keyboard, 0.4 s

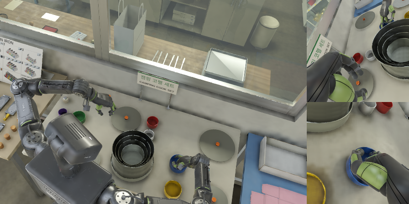R 294 1404 614, -2 96 -28, -37 25 89, 10, tips 53 88 73, 21 80 126, 4 147 108, -12 81 122, -29 102 103. L -138 1150 809, 0 100 -2, -98 0 -20, 27, tips 15 -26 124, 24 -68 125, 6 -68 125, -10 -40 66, -21 -39 59. Base. Camera 1441, 7 78 62, 100 -9 0

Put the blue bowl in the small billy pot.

R> x4 index 2 -6 1 ring -2 -7 2
